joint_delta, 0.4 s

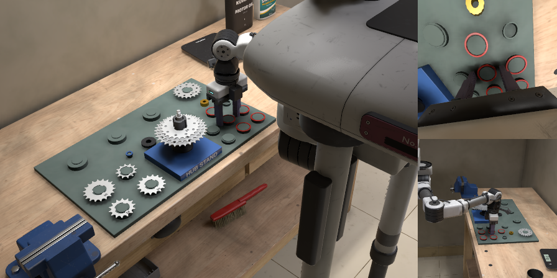R joints 84 87 -90 116 88 -91 38, 637 -188 30, 0 1 -100, -9 -100 -1, 52. Torso joints 661. Base. Camera -149 628 840, 57 -54 -62, -71 -70 -6

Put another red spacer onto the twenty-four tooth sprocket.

R500499498500498501500470 B500500500
